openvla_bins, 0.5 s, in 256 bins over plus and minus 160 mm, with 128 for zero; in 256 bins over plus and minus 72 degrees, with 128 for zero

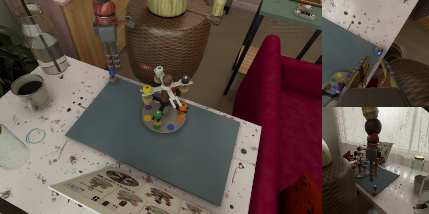R -180 -176 808, -3 60 80, -13 -80 59, 38. Camera 680, 5 -59 -80

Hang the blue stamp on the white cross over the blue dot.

113 131 146 128 128 128 74
